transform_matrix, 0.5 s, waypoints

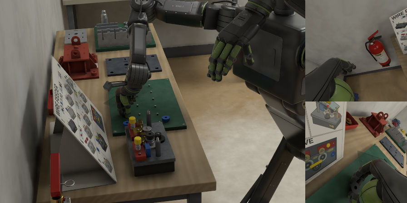R 408 -358 891, -1 1 -100, -9 -100 -1, 18, tips 15 30 124, 23 62 125, 6 65 125, -10 40 66, -22 39 59. L 403 210 1279, 0 0 -100, -100 0 0, 96, tips 15 12 123, 21 -106 124, 4 -106 125, -13 -107 122, -28 -104 102. Base. Camera 1109 1028 1766, -45 -76 -47, -85 53 -4
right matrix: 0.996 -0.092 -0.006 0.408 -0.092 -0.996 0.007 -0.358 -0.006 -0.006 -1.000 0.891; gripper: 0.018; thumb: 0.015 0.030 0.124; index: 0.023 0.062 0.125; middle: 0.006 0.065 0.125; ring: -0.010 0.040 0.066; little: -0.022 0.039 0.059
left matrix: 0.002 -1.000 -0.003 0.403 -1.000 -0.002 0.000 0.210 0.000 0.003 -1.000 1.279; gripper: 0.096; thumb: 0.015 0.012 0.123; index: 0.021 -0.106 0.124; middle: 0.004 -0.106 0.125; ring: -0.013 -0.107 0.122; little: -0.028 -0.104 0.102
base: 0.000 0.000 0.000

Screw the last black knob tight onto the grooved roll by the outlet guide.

right matrix: 0.999 -0.054 -0.008 0.408 -0.054 -0.999 0.007 -0.358 -0.008 -0.007 -1.000 0.910; gripper: 0.000; thumb: 0.017 0.054 0.115; index: 0.022 0.049 0.121; middle: 0.006 0.052 0.120; ring: -0.010 0.040 0.060; little: -0.020 0.040 0.055
left matrix: 0.002 -1.000 -0.003 0.403 -1.000 -0.002 -0.002 0.210 0.002 0.003 -1.000 1.278
